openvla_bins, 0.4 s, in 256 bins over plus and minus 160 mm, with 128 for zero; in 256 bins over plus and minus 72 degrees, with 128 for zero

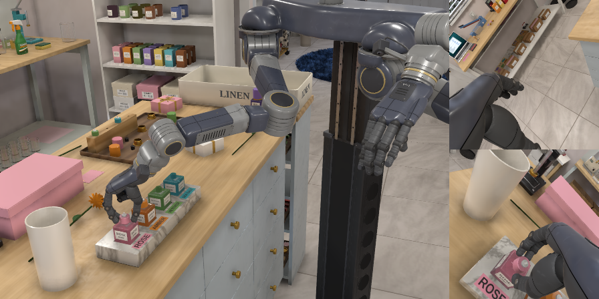R -241 164 1220, 2 92 40, -99 -5 15, 27, tips 14 26 124, 24 68 126, 6 68 125, -10 43 56, -22 42 51. L 291 10 912, 3 91 41, 77 -29 58, 96, tips 15 12 123, 21 -106 124, 4 -106 125, -13 -107 122, -28 -104 102. Base. Camera 737, -3 -91 -40

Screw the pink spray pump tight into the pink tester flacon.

128 127 129 126 73 104 75 129 127 128 128 128 128 128 128 128 128 126 133 128 126 134 128 128 128 128 128 128 255 128 128 128 128 128 128 128 128 128 128 128 128 128 128 128 128 128 128
